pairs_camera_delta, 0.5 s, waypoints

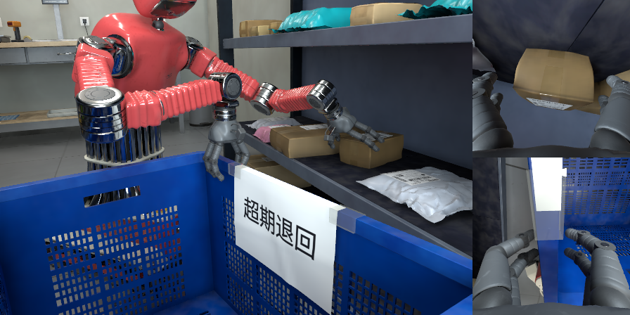R -25 41 1082, 3 96 27, -85 17 -51, 44, tips 18 -30 146, 18 30 146, -18 30 146, -18 -30 146. L 410 -43 1328, 61 64 47, -57 -6 82, 126, tips 18 90 136, 18 -89 137, -18 -89 137, -18 89 138. Camera 785, -3 -96 -27

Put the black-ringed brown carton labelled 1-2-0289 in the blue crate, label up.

R: grip=-1 index index_x=+0 index_y=+0 index_z=+0 middle middle_x=+0 middle_y=+0 middle_z=+0 ring ring_x=+0 ring_y=+0 ring_z=+0 | L: position x=+7 y=+14 z=+7 rotation rx=+15.9 ry=+0.2 rz=-11.0 thumb thumb_x=+0 thumb_y=-5 thumb_z=+4 index index_x=+0 index_y=+4 index_z=+2 middle middle_x=+0 middle_y=+4 middle_z=+2 ring ring_x=+0 ring_y=-5 ring_z=+2
